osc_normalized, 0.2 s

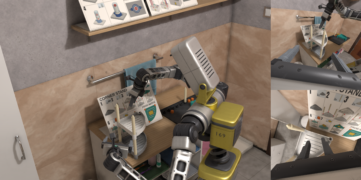R 502 -25 289, 36 7 -93, 17 -99 0, 37. L 356 320 294, 48 -84 -24, -88 -45 -17, 110. Base. Camera -363 1192 1171, 50 -73 -47, -84 -54 -6

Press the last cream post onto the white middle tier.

[-0.059, -0.278, -0.043, -0.007, -0.001, -0.108, 0.38, 0.000, 0.000, 0.000, 0.000, 0.000, 0.000, -1.00, 0.000, 0.000, 0.000]
